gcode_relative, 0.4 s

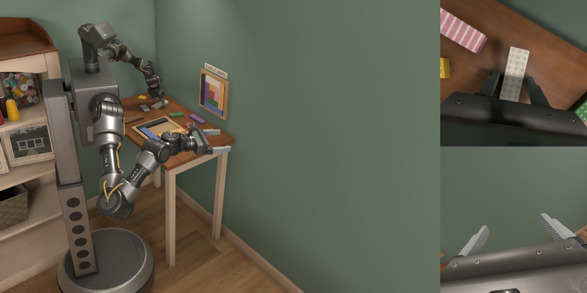R 469 -484 423, 100 -5 -7, -5 -100 -3, 110. L 510 662 23, 30 20 -93, 55 -84 0, 57. Base. Camera -68 -1647 1224, 35 76 -54, 93 -37 7

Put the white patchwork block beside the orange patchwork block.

T2 G91 G1 X0.0 Y0.0 Z0.0 A0.0 B0.0 C0.0 S25.5
